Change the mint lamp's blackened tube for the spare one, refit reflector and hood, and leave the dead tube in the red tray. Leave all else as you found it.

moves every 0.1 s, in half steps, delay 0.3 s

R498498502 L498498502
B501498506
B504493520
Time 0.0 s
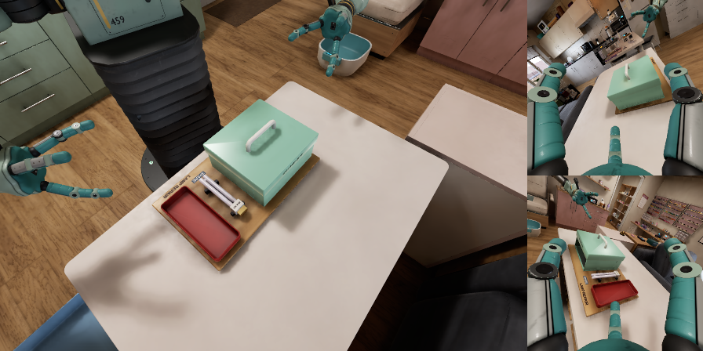C559 R414594316595507529529510405142t500418647i571541647m429541647e303564336 L536595409450507414414502551142t500582647i571459647m429459647e527567515

B509487538
B513482553
B515480561
B514480561
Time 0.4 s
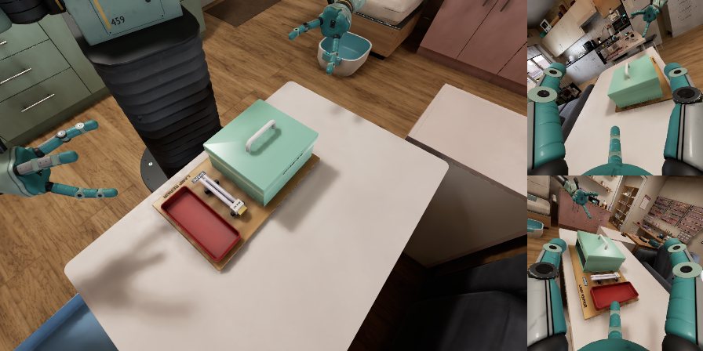C559 R421593315594507534534509406142t500418647i571541647m429541647e308564328 L537595415454507411411501546142t500582647i571459647m429459647e522567519

R498496502 L498496502 B512483553
B509487539
B505494520
hold
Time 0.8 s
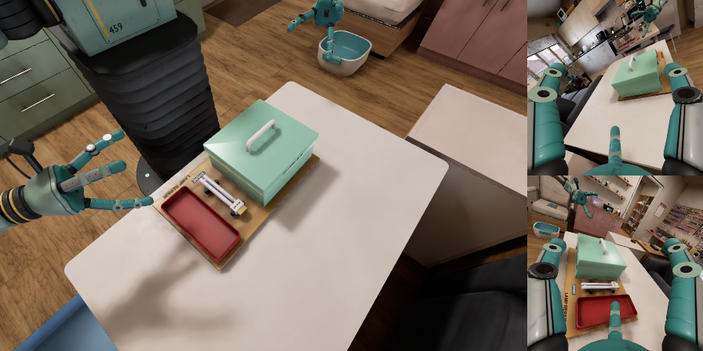C559 R440594311586507550549510414142t500418647i571541647m429541647e327564305 L538595428470507405405501530142t500582647i571459647m429459647e505567530

hold
hold
hold
hold
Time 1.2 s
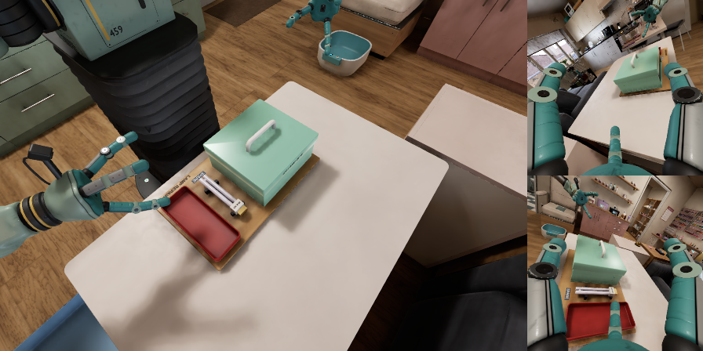C559 R444594311585507553552510415142t500418647i571541647m429541647e331564301 L538594432473507404404502527142t500582647i571459647m429459647e502567532

hold
hold
hold
R498498502496500498500t500502500i498499500m502499500 L496498498500500496500t500497500i498501500m502501500
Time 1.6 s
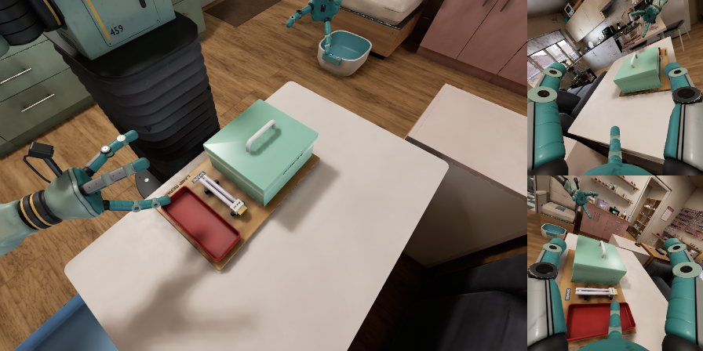C559 R444594311585507553552510415142t500418647i571541647m429541647e331564301 L538595432473507404404501527142t500582647i571459647m429459647e502567531

R498498502490500495500t500511500i491495500m509495500 L494498495499500490500t500489500i490506500m510506500
R498500502481498492500t500512500i490494500m510494500 L489500487500500478500t500488500i490506500m510506500
R496500502471498488500t500511500i491495500m509495500 L484500481499500466500t500490500i490506500m510506500
R496502502458498483500t500507499i491495499m509495499 L480500474500498452500t500493500i491505500m509505500
R496502502446498476500t500506500i491495500m509495500 L475502466499500442500t500494500i490506500m510506500
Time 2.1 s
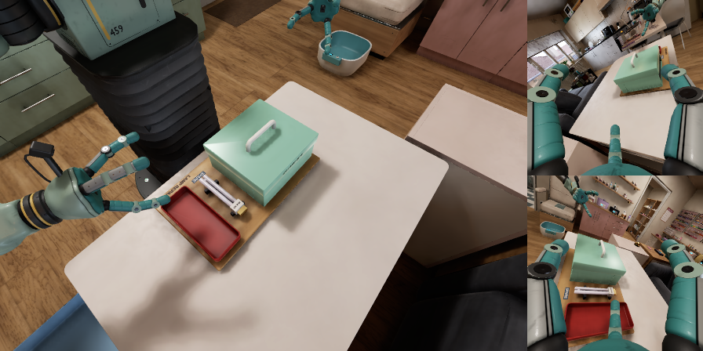C559 R444594311585508553553504415130t500427647i563536647m437536647e331564301 L537595431474508404404507527129t500573647i563464647m437464647e502567531

R496504504433494471500t500505500i491495500m509495500 L470502458500500428500t500495500i490506500m510505500
R496506504425492470500t500506500i490494500m510494500 L466504451501504418500t500494500i490505500m510505500
R496506504417490469500t500507500i490494500m510494500 L463504447502506409500t500493500i490506500m510506500
R496506504415488467500t500508500i490494500m510494500 L461506445504510407500t500492500i490506500m510506500
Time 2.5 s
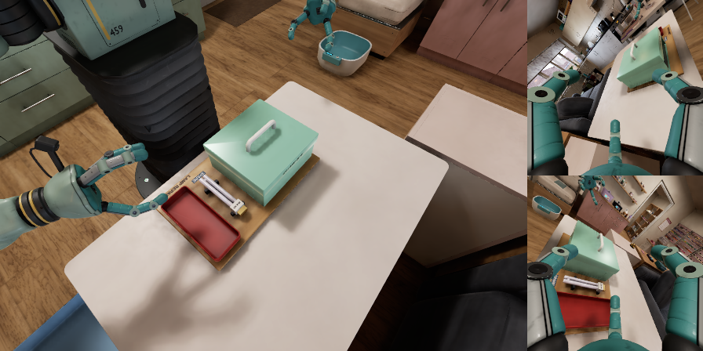C559 R443595311585513551553472420108t500436647i553531647m447531647e330564302 L533596425478516404411538527107t500564647i552470647m448470647e501565532

R496506504413484467500t500508500i490494500m510494500 L461506445506512405500t500492500i490506500m510506500
R496504504413482467500t500508500i490494500m510494500 L461506445508514407500t500492500i490506500m510506500
R496504504417482471500t500508500i490494500m510494500 L463504447509516413500t500491500i490506500m510506500
R497504506423482472500t500508500i489494500m511494500 L466504451509516419500t500492500i489506500m511506500e522518476
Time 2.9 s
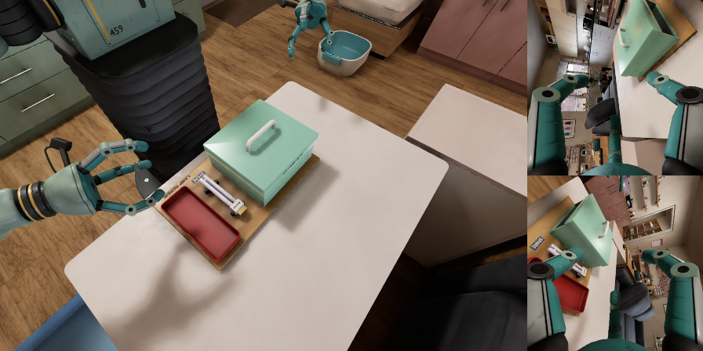C559 R443597312585522548547427450085t500444647i542524647m458524647e328564303 L527598415485528405447579532084t500556647i541477647m459476647e502566531

R496506504428480474500t500511500i489494500m511494500 L468504453512518423500t500489500i489506500m511506500e528508470
R497504506428478476500t500512500i490494500m510494500 L468504453512520423500t500488500i489506500m511506500e531506463
R496504504426478476500t500512500i495497500m505497500 L468504451513524421500t500488500i495503500m505503500
R496504504424476474500t500512500i496498500m504498500 L468506449517526418500t500487500i495503500m505503500
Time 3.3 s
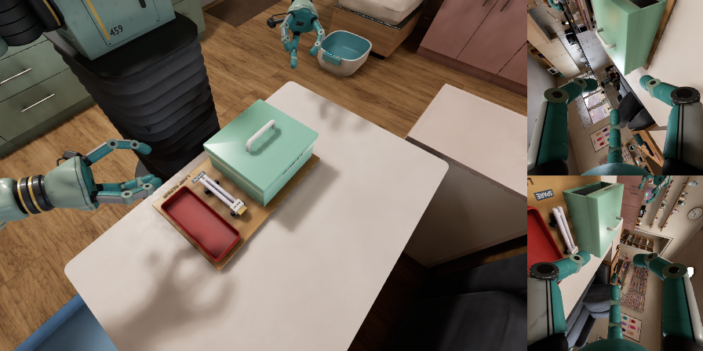C559 R443598313584530545536407497060t500455647i530517647m470517647e326564303 L521599406493539408495592539059t500545647i529483647m471483647e505569528

R497506506420472475500t500507500i497499499m503499499 L469504444521528414500t500487500
R497506506416468475500t500513496i482489492m518489492 L473504440523532414500t500493498i489507496m511507496
R497506506416466477500t500504500i499499500m501499500e504490496 L477506438523534414500t500499500i499501500m501501500
R496506504416464477500t500512496i487492494m513492494 L480506433525538416500t500498500
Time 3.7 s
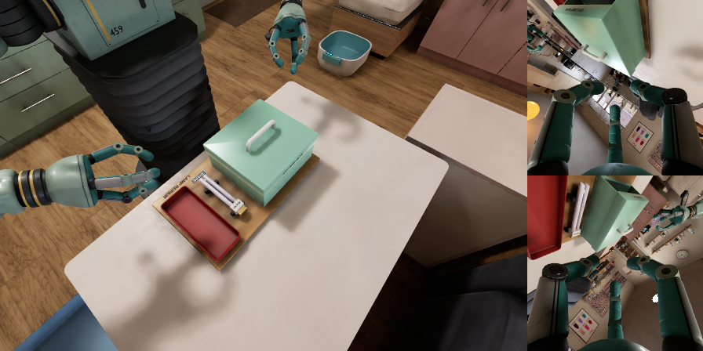C559 R442600313583538541518412545041t500469647i523514647m477514647e326564304 L515601397500549413545578544038t500529647i522487647m478487647e512572519

R497506506416462477500t500499502i508505504m492505504 L478506434527540417500e549500386
R497506506418460479500i506504502 L474506432531542419500t500497500e548484376
R497504506418458479500 L468506434533544421500i501499500e544470376
R497506506418456481500 L461506437534546423500e535460369
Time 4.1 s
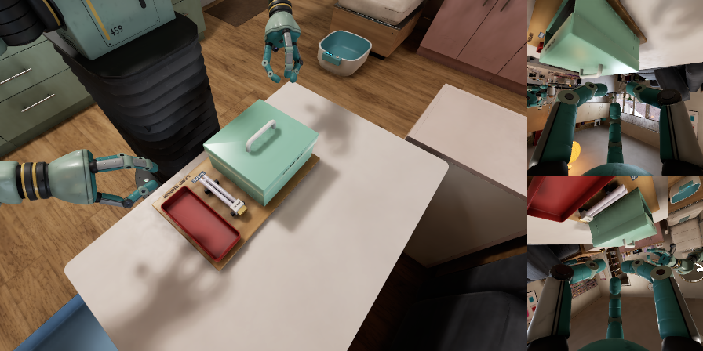C559 R442602314580547536493446584019t500479644i513508643m487508643e326563304 L512603385509559419585537537032t500525647i520489647m480488647e520575501

R497506506420454483500m498501500 L455504444536548427500
R499504506422454484500 L449504448538550429500
R499504506427454486500 L448504454540552430500
R499504506433458488500 L448506456541554434500
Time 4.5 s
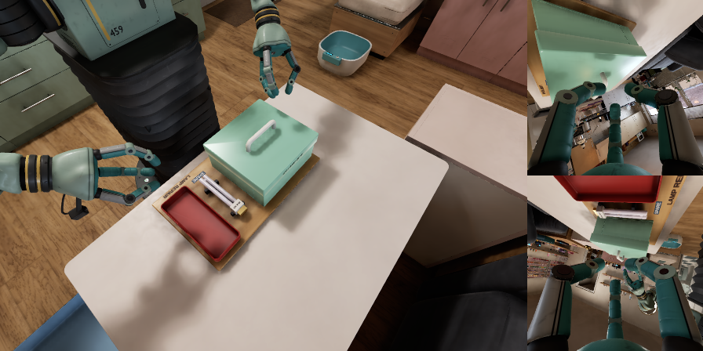C559 R441603314577555532465495594035t500474647i522513646m478513647e326562303 L506605374518567428598487513032t500524647i521488647m479488647e527569479

R499504506443462489500 L452506460541552440500e483420373
R499502506453470492500 L461506461538548447500e476424386
R499500506465476495500 L469504464534542455500e476432406
R499500506476484496500 L477502470527534466500
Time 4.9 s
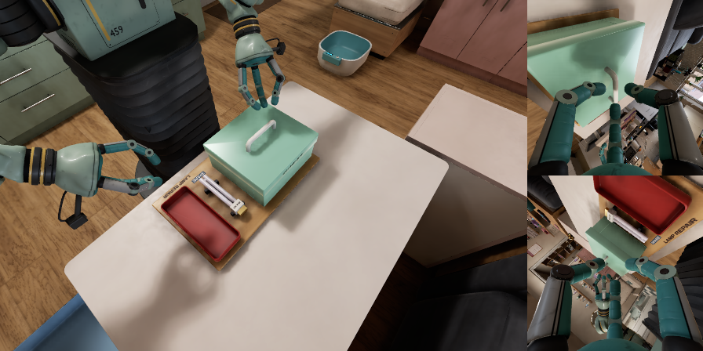C559 R441605315574561527444535575035t500474647i522513646m477513647e327561303 L497606366526575439583450474032t500524647i521488647m479488647e526556456

R500498504486488497500 L482502475522526474500
R500498504492494499500 L489500485515518483500
L491500493509512489500
hold
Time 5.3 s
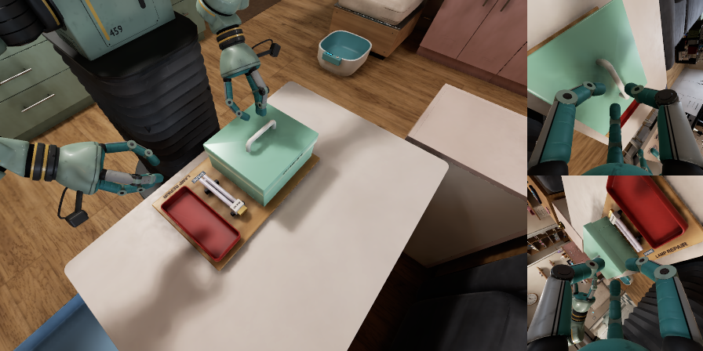C559 R441605315573564525437549560035t500474647i522513646m477513647e328561303 L492607360531578446560440448032t500524647i521488647m479488647e522546441

L498498500
hold
L500498502500500500500
hold
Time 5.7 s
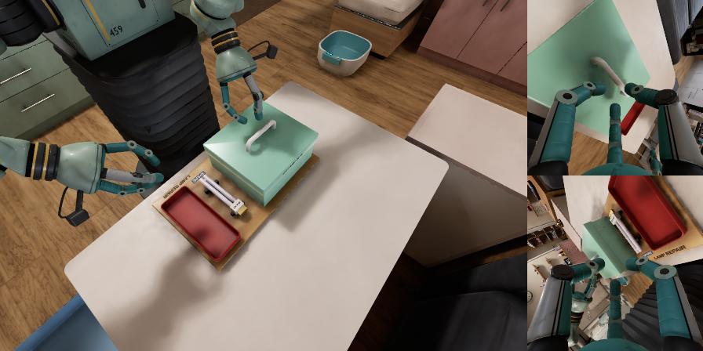C559 R441605315572564525436549559035t500474647i522513646m477513647e328561303 L492608359533579448554439442032t500524647i521488647m479488647e520544438

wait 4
R498496504 L498496504
R499494506 L499496506
hold
hold
hold
L500498502
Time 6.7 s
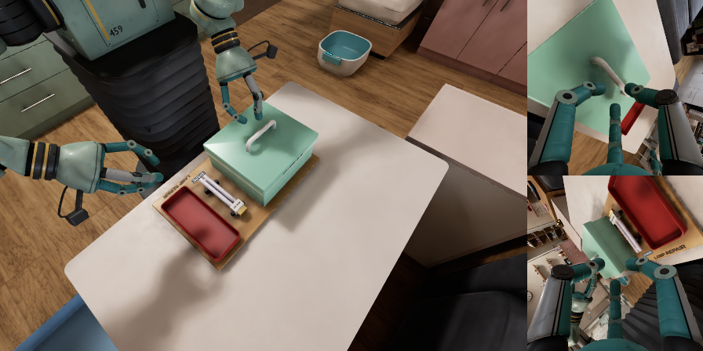C559 R441605315572564525436549559035t500474647i522513646m477513647e328561303 L491608359533579448554439442032t500524647i521488647m479488647e520544438

L506508496
L511520489
L517532483
L520536478t500496500i496502500m504502500
L518534478t500495500i495503500m505503500
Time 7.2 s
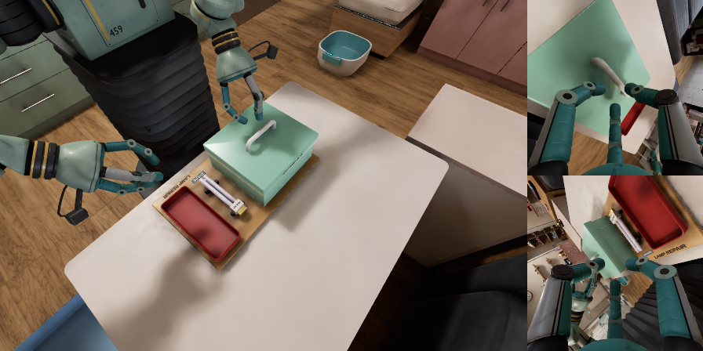C559 R441605315572564525436549559035t500474647i522513646m477513647e328561303 L492609358533579448554439442032t500524647i521488647m479488647e520545438

L515526483t500495500
L509516489t500495500i495503500m505503500
L505510494t500495500i495503500m505503500
L504504496t500495500i495503500m505503500
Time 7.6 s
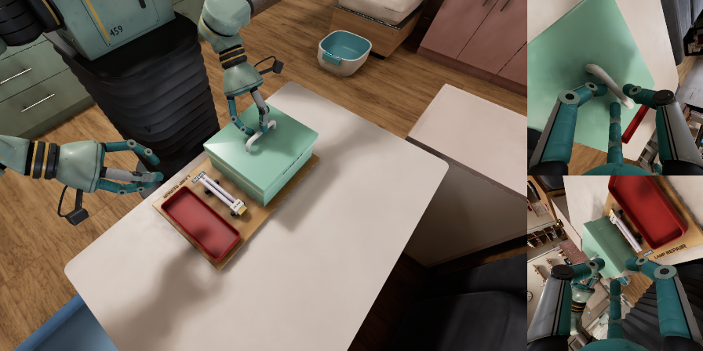C559 R441605315572564525436549559035t500474647i522513646m477513647e328561303 L495615354532579448554439442023t500520647i517490647m483490647e521551436

L502504498t500495500i495503500m506503500
L502502500t500495500i495503500m506503500
L502504500t500495500i495503500m506504499
L502502500t500500499i495503499m506504499
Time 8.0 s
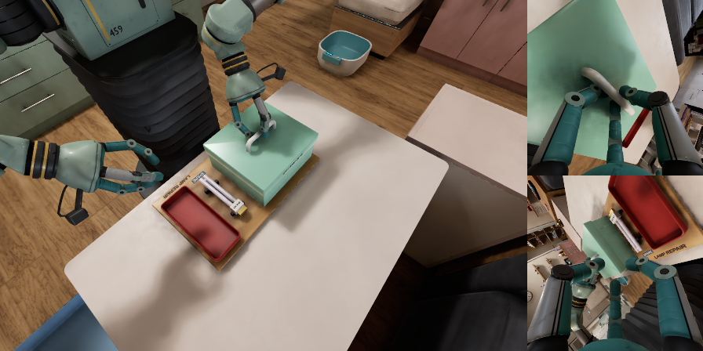C559 R441605315572564525436549559035t500474647i522513646m477513647e328561303 L496617352533579448554439442012t500514647i512493647m488493647e521552435

L502502500t500501499i494503499m505504499
L502502500t500491495i489506493m511507493
L502502500t500475485i472516475m528516474
L502500500t500464472i461522453m540522452
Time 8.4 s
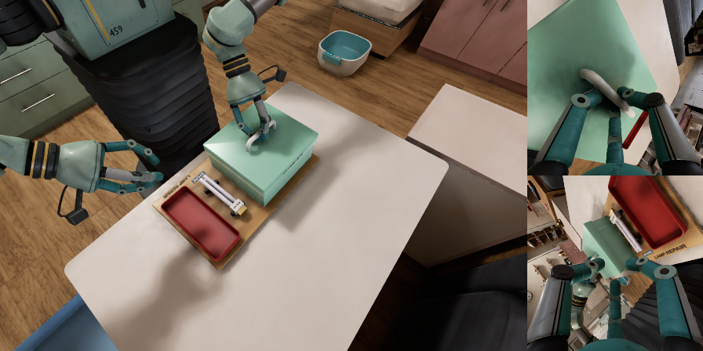C559 R441605315572564525436549559035t500474647i522513646m477513647e328561303 L497618352532579448554439442003t500513646i507496647m493496648e521553435

L502500500t500463469i460522448m541523447
Lt500465470i460522450
Lt500466471m540522449
L498492502
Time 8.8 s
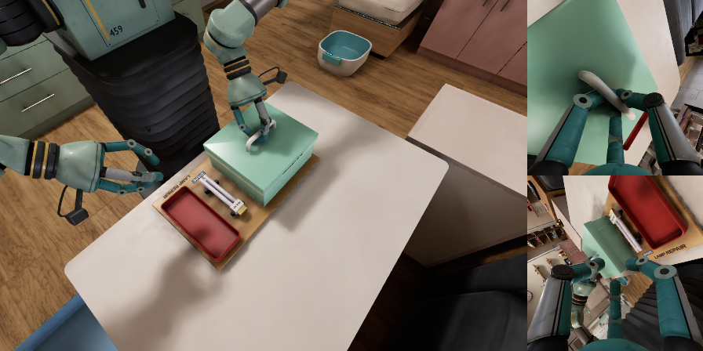C559 R441605315572564525436549559035t500474647i522513646m477513647e328561303 L497619351533579448554439442000t500507644i505498645m496498645e521554435

L498486502
L498476502
L498468504e498478502
L500466504e498472504
L500470504e496478500
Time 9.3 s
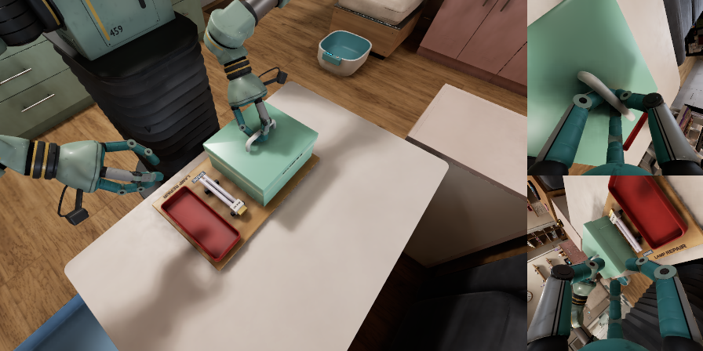C559 R441605315572564525436549559035t500474647i522513646m477513647e328561303 L497618351533579448554439442000t500506644i505498645m496498645e521553435

L500480502
hold
hold
hold
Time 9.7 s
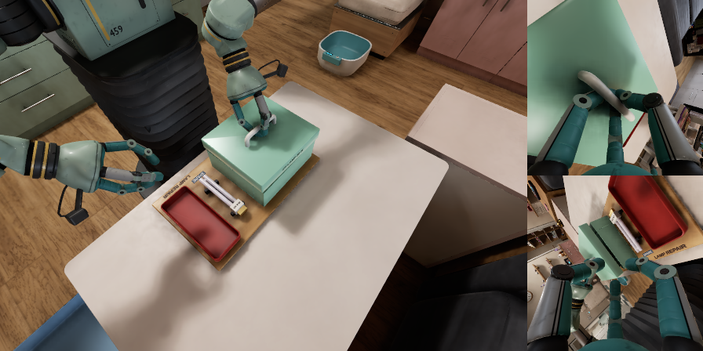C559 R441605315572564525436549559035t500474647i522513646m477513647e328561303 L497613351533579448554439442000t500506644i505498645m496498645e520549435

hold
hold
hold
L509496511
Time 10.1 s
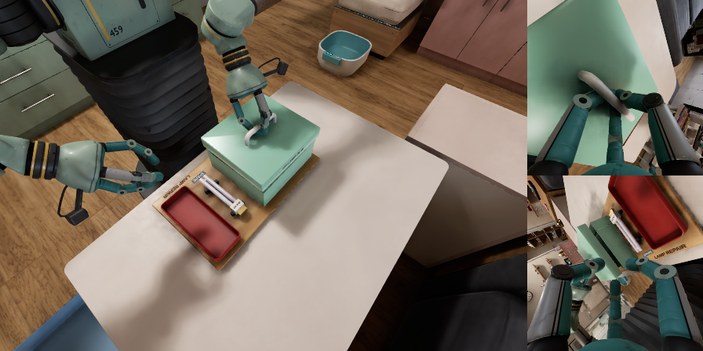C559 R441605315572564525436549559035t500474647i522513646m477513647e328561303 L497613351533579448554439442000t500506644i505498645m496498645e520549435

L524496522
L550496544
R502498506 L573496560
R511498511498502504500 L593496576500498500500
R524500522497502510500 L601496582e522510619
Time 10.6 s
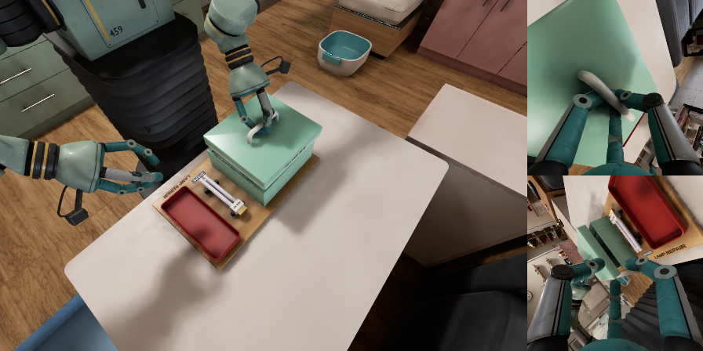C559 R441605315572564525436549559035t500474647i522513646m477513647e328561303 L501613354533579448554439442000t500506644i505498645m496498645e522549440

R547502538494504521500e582470471 L606496585e514508623
R567504555493506531500 L606496585e506506618
R584506565489508537500 L608498587e500508614
R592508571489508541500 L606498585500498502500
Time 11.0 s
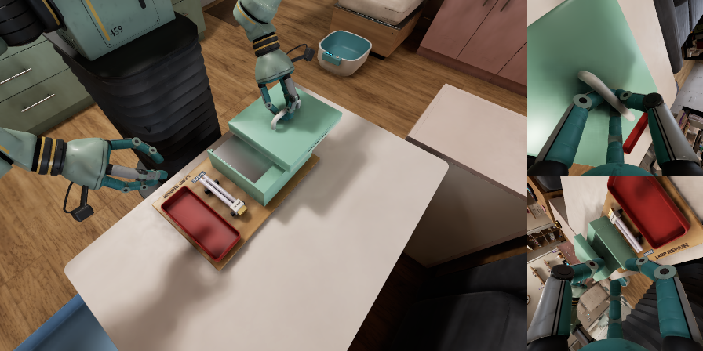C559 R443605317570567524435548559035t500474647i522513646m477513647e330560302 L516613365533579448555439442000t500506644i505498645m496498645e526551455

R596508572488508543500 L606500585
R595510574488508543500 L597512580
R595508574488508543500 L569542558
R593508574488508543500 L537574533
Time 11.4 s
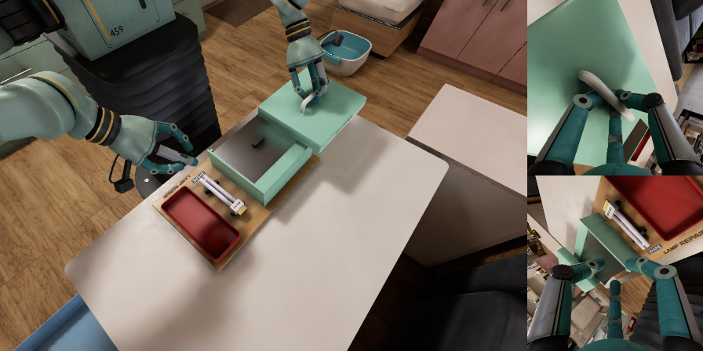C559 R460608329551584516427533560035t500474647i522513646m477513647e364549296 L537613382533579449556440443000t500506644i505498645m496498645e526552481

R594510572490508543500 L511592513e503546492
R594512570490508543500 L502592504e504546482
R590512571489508541500 L496574500e504536482
R584508567489508537500 L496556500
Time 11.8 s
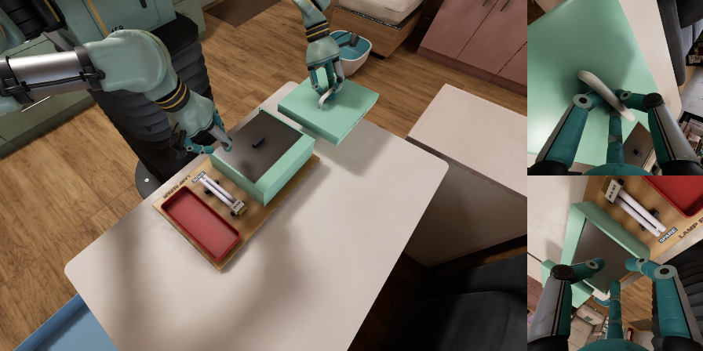C559 R476610342527596508423517562035t500474647i522513646m477513647e399540305 L547624390532579449556440443000t500506644i505498645m496498645e525559488

R563506555490506529500 L496538500
R543500537494504519500 L496528500t500467472i461522452m540522450
R520500518 L496518498t500477482i470517468m531517467
L494510499t500492495i488506490m512507489
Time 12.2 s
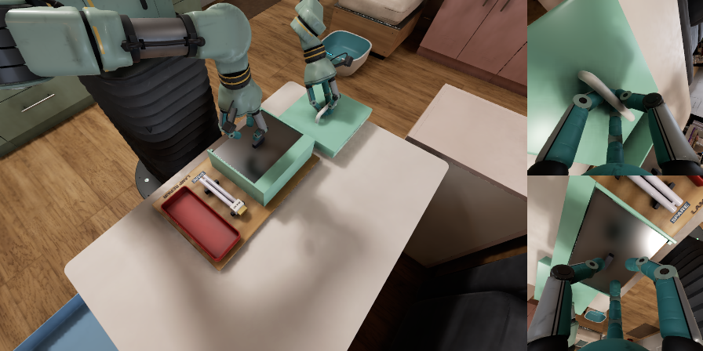C559 R491613353504600501424502565035t500474647i522513646m477513647e426538324 L548636390533579449556440443000t500506644i505498645m496498645e526565486

Lt500514502i512492501m488493500
L494494502t500518503i518489502m483490502
L494492504t500517503i520488502
L495490506i511493502m488493502
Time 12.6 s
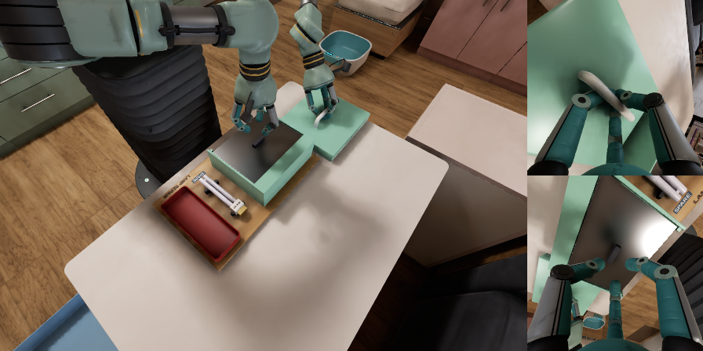C559 R494613355500600500424500565035t500474647i522513646m477513647e431538328 L547639390533579449556440443000t500508644i506497644m494496644e526567486

L495494508i507496501m495498500
L493494509i504497502
L493494507i503497502
L493492507
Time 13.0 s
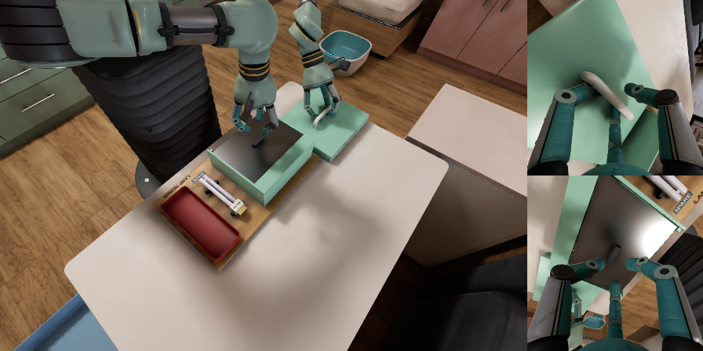C559 R494613355500600500424500565035t500474647i522513646m477513647e431538328 L547638390533579449556440443033t500525647i521488646m478487647e525566487

hold
hold
hold
Li500498501
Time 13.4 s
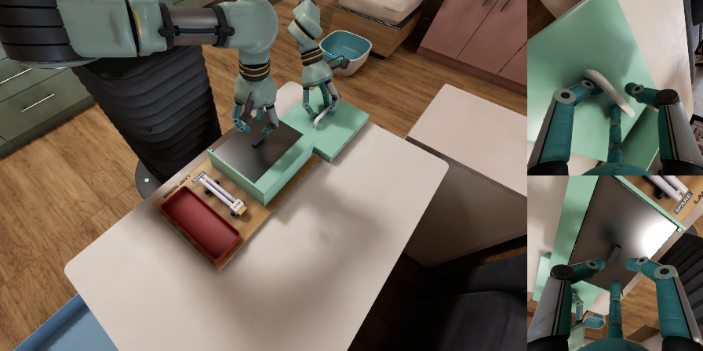C559 R494613355500600500424500565035t500474647i522513646m477513647e431538328 L546638392533579449556440443035t500525647i524487647m478488646e525566488

Li499499500
R496496498 L496496498
R496498496 L494498497i499499500
hold
R496498498 Li499500500
Li499500500
Li499500500
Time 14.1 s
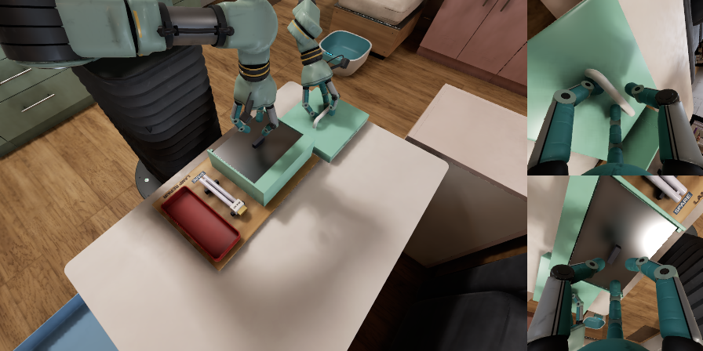C559 R494613355500600500424500565035t500474647i522513646m477513647e430538328 L546637391533579449556440443035t500525647i523486647m478488646e525566488

hold
R496502500 L496494500
R496510500 L493486507i500501500
R496524498 L489472513
R498536498 L482456524
R496544500 L478442522t500507500i506497500m495496501
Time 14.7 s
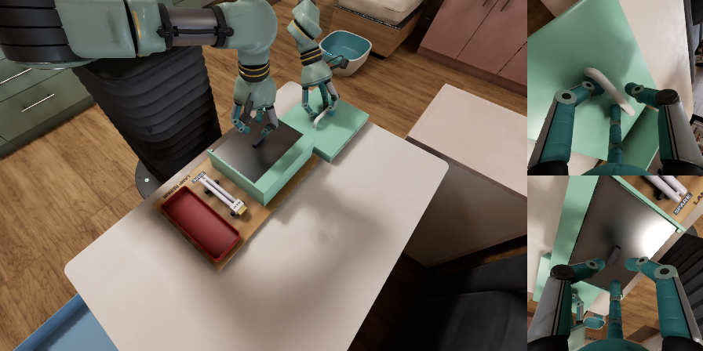C559 R494614355500600500424500565035t500474647i522513646m477513647e430538328 L545637391533579449556440443034t500525647i522487647m478488646e525566488

R496544500 L476430506t500513500i511494500m489493501e497464512
R496536500 L478420478m490494500e504456480
R498530500 L482414449500502498500
R498524498t500507500i495497500m506496500 L482416433
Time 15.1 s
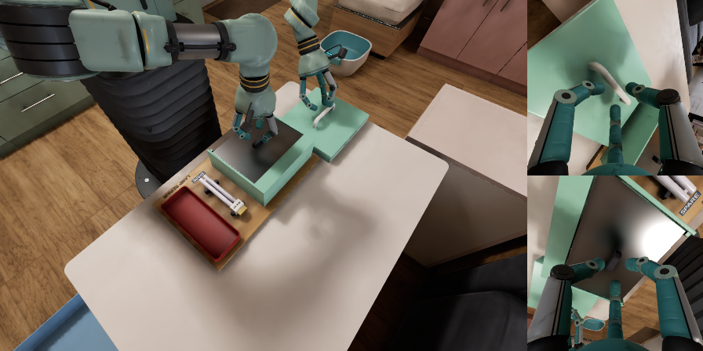C559 R494621355500600500424500565035t500474647i522513646m477513647e431543327 L542629395533579449556440443044t500531647i526485647m474485647e524562493

R496518500t500512500i490494500m511494500 L486420431
R496508500t500513500m511494500 L487432441500502500500
R496502500t500505498i495497498m506497498 L490448457
Rt500520488i476486483m525485483 L492468475
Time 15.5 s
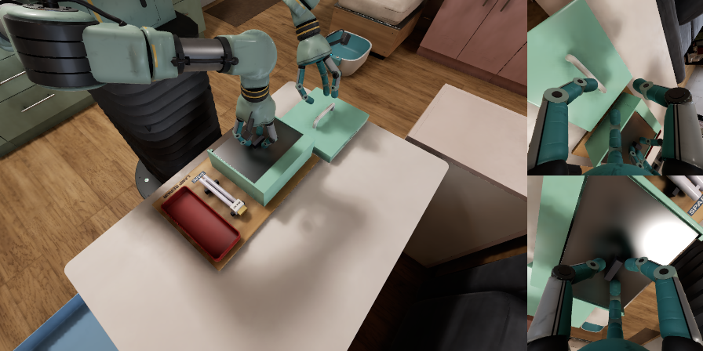C559 R494626355500600500424500565026t500480647i519511647m481511647e432546327 L540614385533579448555439443059t500538647i533482647m468481646e526554484

Rt500533475i463478464m537477463 L495484486
Rt500537470i462475458m538475457
Rt500537470i470476465m531475463
R496496500t500536472i468476462m533476460
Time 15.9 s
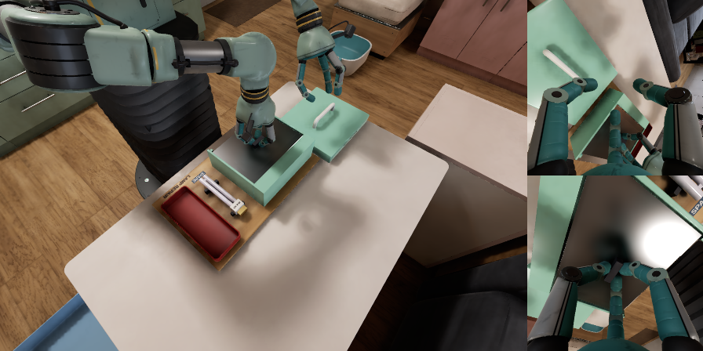C559 R494627355500600500424500565006t500486645i506508642m495508643e432546327 L539608379532579448555440442059t500538647i533481647m467481646e526550479

R496490500
R498480500
R498468500
R498460500
R496462500
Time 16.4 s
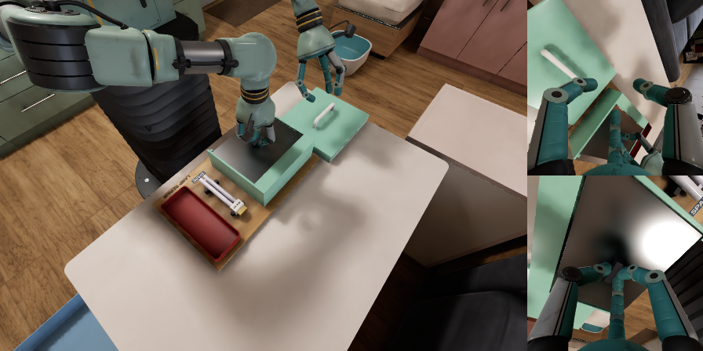C559 R494626355500600500424500565005t500487645i505508641m495508642e432545327 L539608379532579448555439442059t500538647i533481647m467481646e526550479

R496470500
hold
R498490500
hold
